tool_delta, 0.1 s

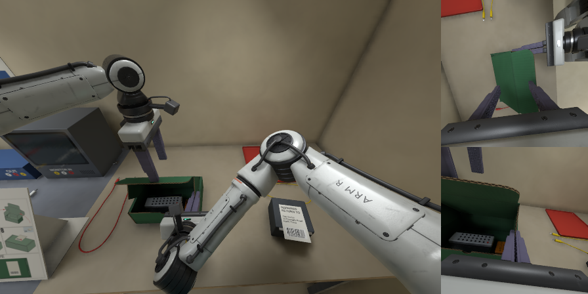R -87 460 299, -3 45 89, 100 1 3, 2. L -189 326 315, 0 100 0, 4 0 -100, 78. Base. Camera 572, 0 62 78, 100 0 0

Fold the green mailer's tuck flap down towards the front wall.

R500500500500499500501 L501510524500501500501 B500500500
